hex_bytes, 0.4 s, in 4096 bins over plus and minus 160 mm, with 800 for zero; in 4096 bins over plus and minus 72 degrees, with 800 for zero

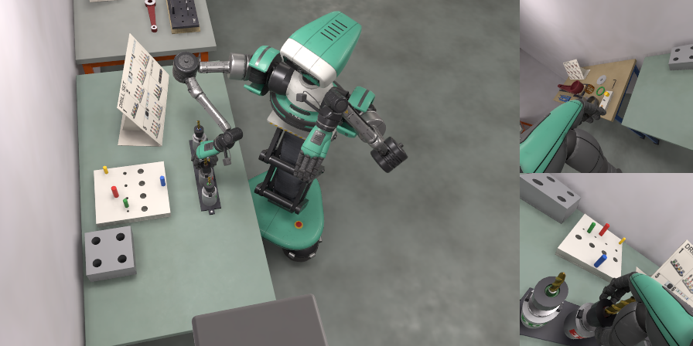R -90 1698 1068, 0 100 1, -100 0 -1, 37, tips 11 20 124, 25 72 125, 5 71 125, -10 43 56, -22 42 51. L 245 1294 846, 0 100 0, 47 0 88, 96, tips 15 12 123, 21 -106 124, 4 -106 125, -13 -107 122, -28 -104 102. Base. Camera 1834, 7 85 52, 100 -8 0

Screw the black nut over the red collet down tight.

80080080080080080065A8237818007FB86E80180D89E8038037F48377FD7F6830800800800800800800000800800800800800800800800800800800800800800800800800800
